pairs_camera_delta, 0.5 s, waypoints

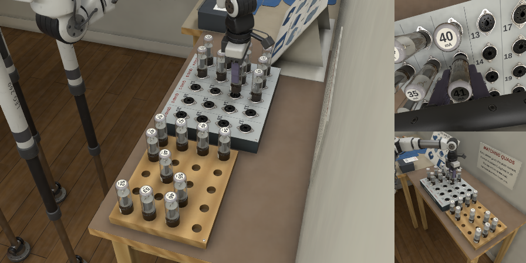R 114 -163 1241, 2 72 70, -30 67 -68, 29. Base. Camera 861, -1 -72 -69

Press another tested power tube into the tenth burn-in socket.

position x=+0 y=+7 z=+8 rotation rx=+0.0 ry=+0.0 rz=-0.1 grip=-8 | base forward=+0 left=+0 turn_left=+0.0
